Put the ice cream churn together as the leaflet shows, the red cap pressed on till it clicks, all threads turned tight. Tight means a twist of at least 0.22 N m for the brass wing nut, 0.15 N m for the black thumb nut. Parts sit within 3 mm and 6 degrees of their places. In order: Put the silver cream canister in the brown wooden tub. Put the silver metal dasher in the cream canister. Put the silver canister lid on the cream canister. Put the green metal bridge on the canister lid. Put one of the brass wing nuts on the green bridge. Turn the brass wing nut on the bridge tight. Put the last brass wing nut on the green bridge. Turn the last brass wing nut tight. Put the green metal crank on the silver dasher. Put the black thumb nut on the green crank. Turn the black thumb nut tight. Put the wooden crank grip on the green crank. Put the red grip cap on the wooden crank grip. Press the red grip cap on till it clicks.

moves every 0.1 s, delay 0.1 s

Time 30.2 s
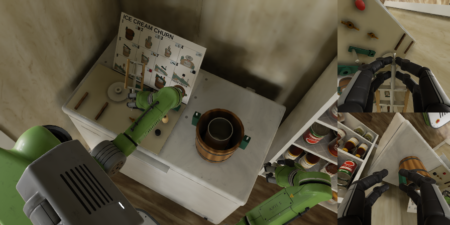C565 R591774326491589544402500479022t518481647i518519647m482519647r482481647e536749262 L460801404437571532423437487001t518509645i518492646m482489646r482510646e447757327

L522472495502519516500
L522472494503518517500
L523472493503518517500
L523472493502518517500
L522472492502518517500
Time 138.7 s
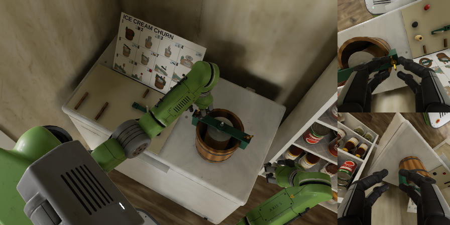C565 R591774326491589544402500479022t518481647i518519647m482519647r482481647e535748261 L525780386500600500425500566016t519516646i518484647m482484646r482516646e468739339

L499514499500494500500i500505500m500504500r500496500
L499510499500526500500t500495500i500505500m500504500r500496500
L499503500500549499500t500495500i500505500m500504500r500495500
L498500499500559499500i500501500m500504500r500500501
L498500499500561500500t500495500m500505500r500501500
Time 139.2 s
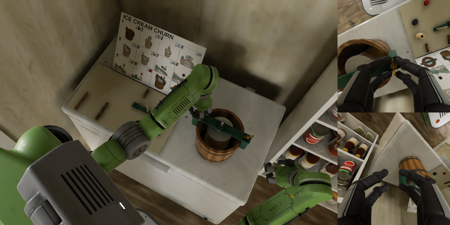C565 R591774326491589544402500479022t518481647i518519647m482519647r482481647e535748261 L525785386500600500447500585003t519508646i518489647m482489646r482511647e467742338

L498500500500561500500m500505500
L499499500500561499500m500505500r500500499
L498499500500561499500t500495497i500513495m500508496r500487495
L498500500501561500500t500483490i500531483m500524485r500470484
Re501501501 L498500500501561500500t500473481i500545468m500537470r500457470e499486499
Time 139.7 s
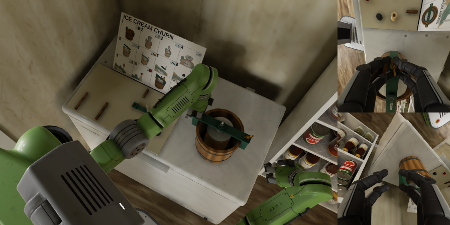C565 R591774326491589544402500479022t518481647i518519647m482519647r482481647e535748261 L525785386500600499553501585000t519504646i518488647m482495646r482511646e466736338

L498499500500560500500t500471479i500545465m500540467r500457468
L498498500500561499500i500544466r500458469e501496501
L498498500500561499500e501503501
L498498500500561499500
Re501498501 L498498500500558500500t500478486i500535477m500532478r500467479e502500502
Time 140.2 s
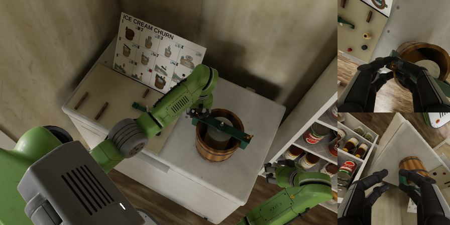C565 R591774326491589544402500479022t518481647i518519647m482519647r482481647e536749261 L525785385500600500599500489000t519503645i518490646m482496645r482509646e465733337

L498498500500546500500t500492496i500514494m500512494r500488495
L499497500500528499500t500501500i500499500m500499500r500500501
L499493500500504499500t500501500r500501500
L498488500500481500500t500501500i500499500m500499500r500501500
L499486500500460500500t500501499i500498499m500499499r500501498
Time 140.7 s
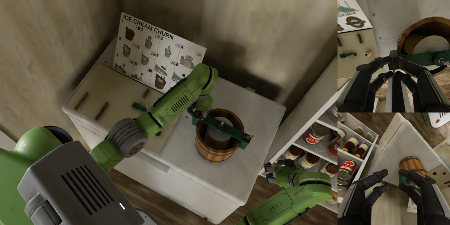C565 R591774326491589544402500479022t518481647i518519647m482519647r482481647e536748261 L525784386500600500582500443002t519507646i518489647m482493646r482511647e465732337

L499488500500446500500t500506499i500495500m500494499r500505499
L498492500500440500500t500508500m500492500r500506500
L498495499500439500500t500508501m500493501r500504501
L499498499500439500500m500495501
L499499499500439500500
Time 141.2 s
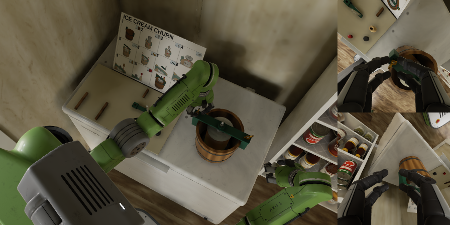C565 R591774326491589544402500479022t518481647i518519647m482519647r482481647e536748261 L525779386500600500592499540014t519514646i518484647m482486646r482516646e466735338

L499500499499440500500
L499500499499440500500m500499501e503504503
L498500500500439500500e502499502
L498499500500439500500e501498501
L498500499500439500500e502500502
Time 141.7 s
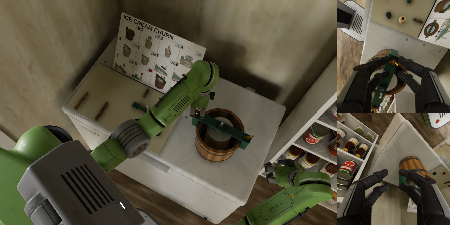C565 R591774326491589544402500479022t518481647i518519647m482519647r482481647e536748261 L525779386500600500504500600016t519516646i518484647m482484647r482516646e467739339

L499500499500439500500e501500502
L499503499500439500500
L499505500499443500500e503506502
L499504500499464500500e502502502
L498500500500487500500e501499501
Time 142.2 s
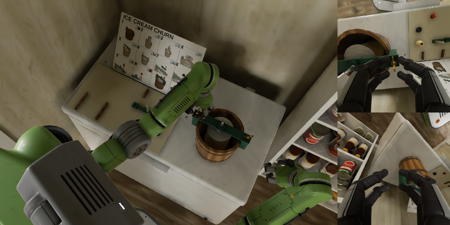C565 R591774326491589544402500479022t518481647i518519647m482519647r482481647e536748261 L525781386500600500415500553016t519516646i518484647m482484647r482516646e468740339

L498499499
hold
L499499499500500500500
hold
L498504500500498500500t499496500i500505500m500506500r500496500
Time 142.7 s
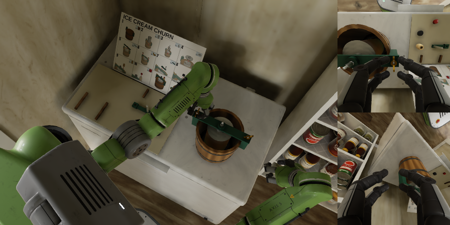C565 R591774326491589545402500479022t518481647i518519647m482519647r482481647e535748261 L525781386500600500412500548016t519516646i518484647m482484647r482516646e468740339

L498511500500494500500
L498512499500505500500t500496500i500505500m500506500r500496500
L499506499500530499500t500496500i500505499m500506499r500495500
L499501499500548499500t500496500i500505500m500506500
L498499499500554500500t500496500i500501500m500506500r500499500
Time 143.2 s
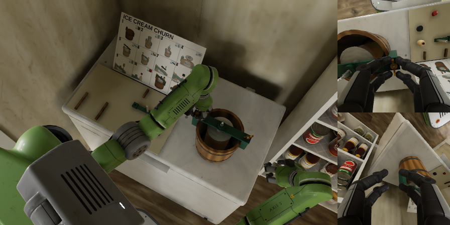C565 R591774326491589544402500479022t518481647i518519647m482519647r482481647e536748261 L525785386500600500427500568006t518510646i518489647m482491647r482512647e467742338

L498499499500555500500t500496500r500501500
L498500500500555500500t500496500m500500499
L498500500500555499500t500492496i500516493m500514493r500484493
L498500500501555499500t500482488i500534480m500530480r500466481
L498499500501555500500t500472480i500546466m500542466r500455467
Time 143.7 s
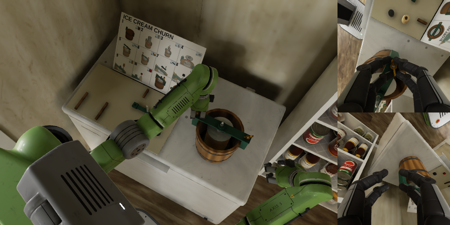C565 R591774326491589545402500479022t518481647i518519647m482519647r482481647e536748261 L525785385500600499519500598000t518505646i518489647m482495646r482511647e466738338

L498499500500555500500t500472480i500544466m500542465
L499498500500556500500i500543467
L499498500500556499500
L499498500501555499500e501496501
L499498500501555499500e501500501
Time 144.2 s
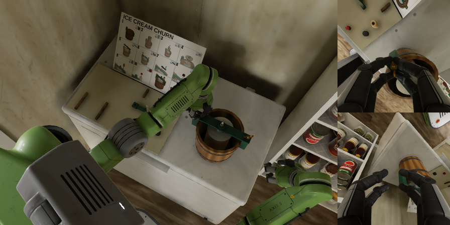C565 R591774326491589544402500479022t518481647i518519647m482519647r482481647e536748261 L525785385500600499594500535000t519504645i518491646m482496646r482509646e465733337

L499498500500555500500e501500501
L499498500500555500500e502500502
L499498500500548499500t500485492i500525487m500524486r500476487
L499498500500536499500t500501500i500501500m500501500r500499500
L499495500500516500500i500499500m500499500r500501500
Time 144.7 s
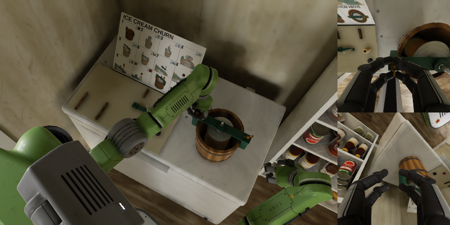C565 R591774326491589544402500479022t518481647i518519647m482519647r482481647e536748261 L525785386500600500584500445000t519505645i518491646m482496646r482510646e465733337

L499491500500492500500t500501500i500499500m500499500r500501500
L499487500500470500500t500501499i500499499m500499499r500501499
L498487499500452500500t500501499i500498499m500499499r500502499
L498490499500442500500t500506500i500495500m500491499r500505500
L498494499500439500500t500507501m500491500r500504500
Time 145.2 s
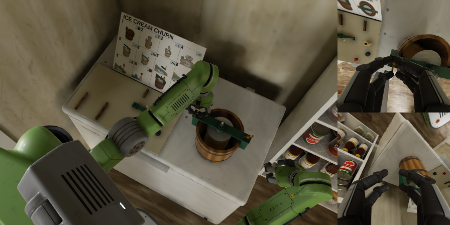C565 R591774326491589544402500479022t518481647i518519647m482519647r482481647e536748261 L525780386500600500599500485003t519508645i518489646m482493646r482512646e466732337

L499497499500439500500
L499499499500440500500t500503501i500498500m500497501
L499499500500439500500t500502501
L499499500500439500500
L498500499499439500500e503505503
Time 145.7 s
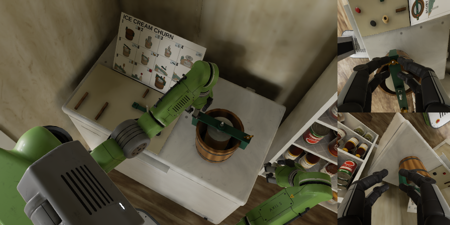C565 R591774326491589544402500479022t518481647i518519647m482519647r482481647e536748261 L525779386501600500556499583015t519515646i518484646m482484647r482516646e467738338

L498500499499439500500e502499502
L498500499500439500500e502499501
L499500499500439500500e502500501
L499502499500440500500e502501502
L499504500500439500500
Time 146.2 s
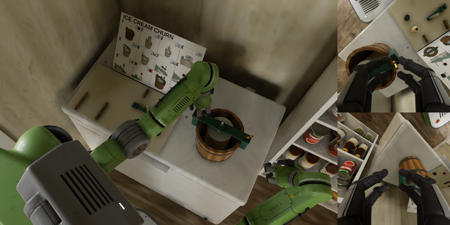C565 R591774326491589545402500479022t518481647i518519647m482519647r482481647e536748261 L525779386500600500450500587015t519516647i518484646m482484647r482516646e467739338

L498509500499454500500e502507501
L499513500e499506500
L498512499500497500500t500495500i500505500m500505500r500496500
L498507499
Lt500495500m500505500
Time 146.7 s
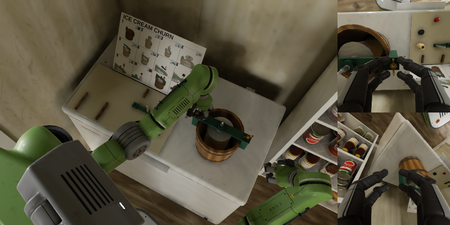C565 R591774326491589544402500479022t518481647i518519647m482519647r482481647e536748261 L525785386500600500414500551012t519513647i518486646m482486647r482514646e467742338

Lt500495500i500505500m500505500r500496500
Lt500495500i500505500m500505500r500496500
Lt500495500i500505500m500505500
Lt500499500i500499500m500505500r500496501
Lt500493496i500511495m500510495r500491496
Lt500481488i500529483m500527483r500473484
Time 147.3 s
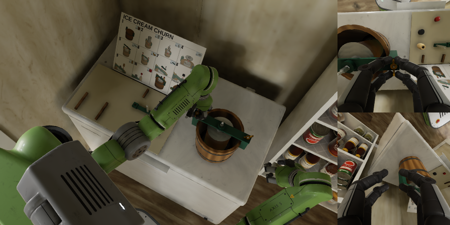C565 R591774326491589544402500479022t518481647i518519647m482519647r482481647e536748261 L525785386500600500414500551001t519507647i518490647m482492647r482510647e467743338

Lt500470480i500542469m500540468r500460470
L499499500500512500500t500469478i500544465m500542465r500459467
L499498500500533500500t500470479i500543466
L498498499500548499500m500541466
L498498499500553499500m500541467r500460469
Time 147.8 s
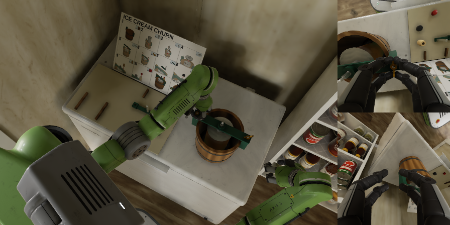C565 R591774326491589544402500479022t518481647i518519647m482519647r482481647e536748261 L525785386500600500428500569000t519505645i518492646m482494646r482508645e467742338

L498498499501554500500
L498498499501554500500
L498498500500553500500
L498498500500553499500
L498498500500554499500
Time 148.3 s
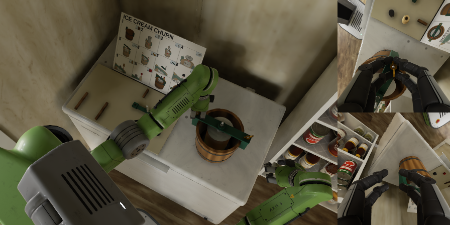C565 R591774326491589544402500479022t518481647i518519647m482519647r482481647e535748261 L525785386500600500517500599000t519505645i518492646m482494646r482508645e466737337

Re501501501 L498498500500554499500e499487500
L498498500501553500500e500492500
L498498500501553499500
L498498500500554499500e501500501
L498498500500554500500e502501502
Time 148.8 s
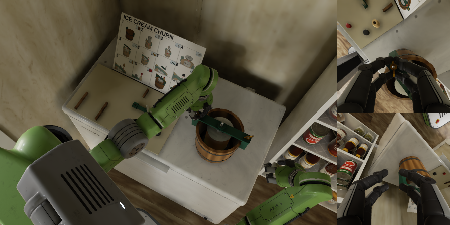C565 R591774326491589544402500479022t518481647i518519647m482519647r482481647e536748261 L525786385500600500592500540000t519505645i518492646m482495646r482508645e465733337

L498498500500554500500
Re501498501 L498498500500554499500t499471480r500459468e501500502
L498498500500543499500
L499498500500522500500
Lt500472481m500538469r500457467
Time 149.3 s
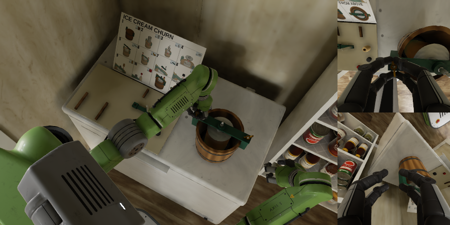C565 R591774326491589544402500479022t518481647i518519647m482519647r482481647e536748261 L525786386500600500587500451000t519504645i518491646m482497645r482510646e465733337

hold
hold
L499498500500519499500e501500502
Re501499501 L499498500500534499500e501502502
L499498500500526500500
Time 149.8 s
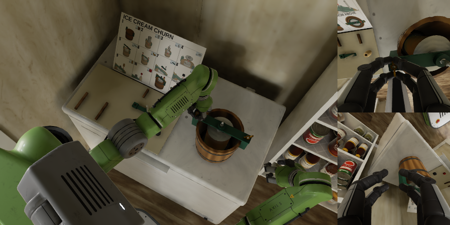C565 R591774326491589544402500479022t518481647i518519647m482519647r482481647e536748261 L525786386500600500575500434000t519504645i518490646m482497645r482510646e465733337

L499498500500511500500
Lt499474482m500536470r500455466
hold
Lt499480488i500537477m500529480r500464477
Lt500493496i500514494m500511494r500486494
Lt500501500i500500501m500499500r500500501
Lt500501500i500499500r500501500
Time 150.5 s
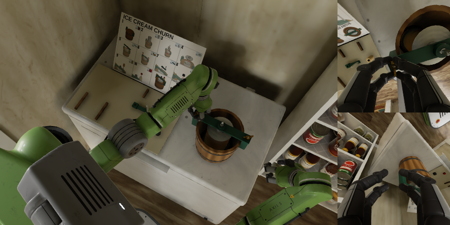C565 R591774326491589544402500479022t518481647i518519647m482519647r482481647e536748261 L525785386500600500565500424000t519504645i518489647m482497645r482512646e465733337

Lt500502500i500499500m500498500r500501500
Lt500502500i500499499r500501499
Lt500507500i500496499m500493500r500504499
Lt500509501i500494499m500489501r500507500
Lt500509501r500506500
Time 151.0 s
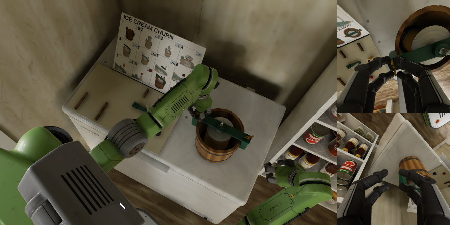C565 R591774326491589544402500479022t518481647i518519647m482519647r482481647e536748261 L525785386500600500564500423008t519509645i518485647m482493645r482516646e465733337

Li500499500m500493501r500502500
L498497499t500504500i500499500m500495500
L496486500t500508500i500495500m500491500r500505500
L491476503500499500500t500510500i500492500m500490500r500506500
L476475511500493500500
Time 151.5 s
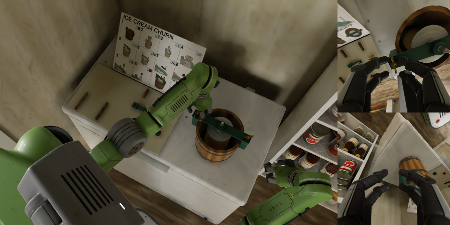C565 R591774326491589544402500479022t518481647i518519647m482519647r482481647e536748261 L524781386500600500564500423025t519520646i518479646m482480646r482522647e465732337

L461481518500485500500i500496500
L452492523499476500500
L449502525499469500500
L449511524500464501500
L452517523500462501500
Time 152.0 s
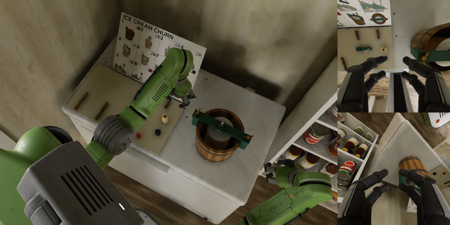C565 R591774326491589545402500479022t518481647i518519647m482519647r482481647e536748261 L503777397501600500589499454036t519526646i518474647m482474647r482526647e455731338

L457521521500461501500
L460524519500460501500
L463527517500461501500
L464530516500461500500
L466534515500461500500
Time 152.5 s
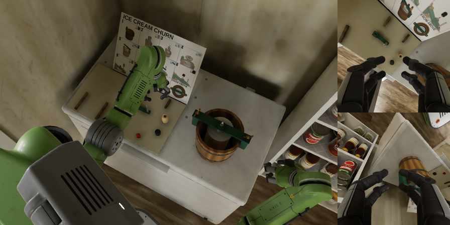C565 R591774326491589544402500479022t518481647i518519647m482519647r482481647e536748261 L481789407500600499597500524036t519526646i518474647m482474647r482526647e446741340

L467538515501461501500
L470542514501462501500
L473546513501465500500
L478549510500471500500
L483549507500478500500
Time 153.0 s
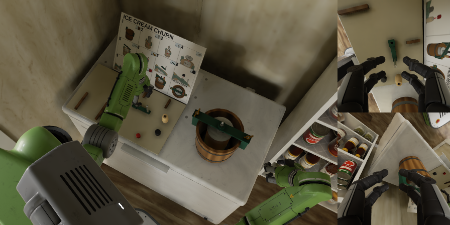C565 R591774326491589544402500479022t518481647i518519647m482519647r482481647e536748261 L465812415500600499560500580036t519526646i518474647m482474647r482526647e440755342

L490543504501487500500
L495533501
L498518500
hold
L500499499
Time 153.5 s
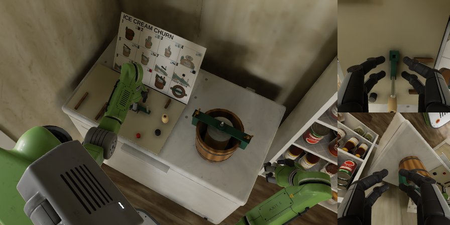C565 R591774326491589544402500479022t518481647i518519647m482519647r482481647e536748261 L461830417500600500546500589036t519526646i518474647m482474647r482526647e438763343

hold
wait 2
L500499499
L501499498
hold
hold
